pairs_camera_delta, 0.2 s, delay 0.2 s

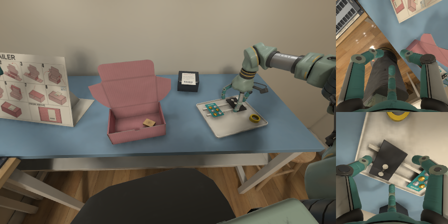R 337 -52 706, 0 70 72, -96 21 -20, 98, tips 0 -57 147, 50 29 147, -50 28 147. L -401 -71 302, -5 57 82, 9 -82 57, 44, tips 0 30 147, 25 -15 147, -26 -15 147. Base. Head -15 46. Camera 512, 0 -70 -72

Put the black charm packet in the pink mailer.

R: position x=+0 y=+12 z=+11 rotation rx=+0.1 ry=-0.1 rz=+0.0 grip=+1 thumb thumb_x=+0 thumb_y=+0 thumb_z=+0 index index_x=+0 index_y=+0 index_z=+0 middle middle_x=+0 middle_y=+0 middle_z=+0 | L: position x=+0 y=+0 z=+0 grip=+1 index index_x=+1 index_y=+0 index_z=+0 middle middle_x=-1 middle_y=+0 middle_z=+0 | base forward=+0 left=+0 turn_left=+0.0
